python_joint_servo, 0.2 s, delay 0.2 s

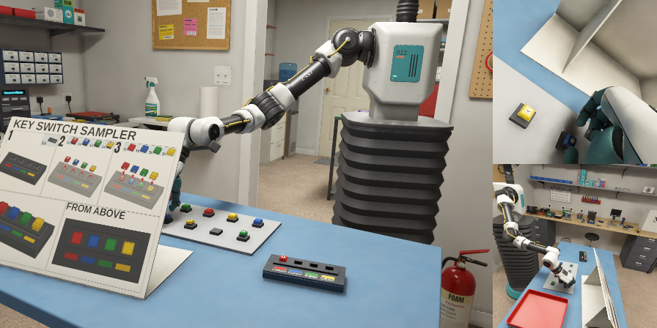R joints 21 46 58 48 -51 -9, 473 -626 878, 0 0 -100, 96 -27 0, 16, tips 17 25 106, 17 69 107, 6 43 75, -10 40 66, -22 39 59. Torso joints 430. Base. Camera 1339 -319 1234, -96 -13 -23, -14 99 4
arm.servo_j([0.358, 0.803, 1.021, 0.829, -0.881, -0.150])
arm.gripper.move(0.016)
arm.move_thumb(0.017, 0.025, 0.106)
arm.move_index(0.017, 0.069, 0.107)
arm.move_middle(0.006, 0.043, 0.075)
arm.move_ring(-0.010, 0.040, 0.066)
arm.move_little(-0.022, 0.039, 0.059)
torso.move(0.430)
base.move(0.000, 0.000, 0.000)

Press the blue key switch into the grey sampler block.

arm.servo_j([0.369, 0.787, 0.984, 0.828, -0.860, -0.176])
arm.gripper.move(0.009)
arm.move_thumb(0.017, 0.030, 0.106)
arm.move_index(0.018, 0.063, 0.107)
arm.move_middle(0.006, 0.044, 0.074)
arm.move_little(-0.021, 0.039, 0.058)
